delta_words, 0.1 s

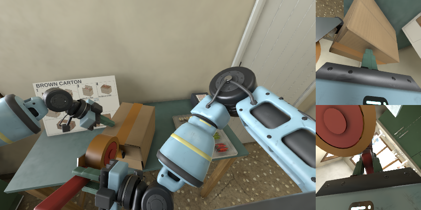R -200 354 135, -97 0 22, -12 85 -51, 23. L -199 416 372, 55 80 23, -36 -2 93, 0. Base. Head -9 40. Camera 620, 0 64 76, 100 0 0

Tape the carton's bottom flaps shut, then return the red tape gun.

R right 7 up 28 away 30 tipnear 9 tipleft 2 close 23 L down 8 near 2 tipnear 1 tipleft 1 open 1 B500500500
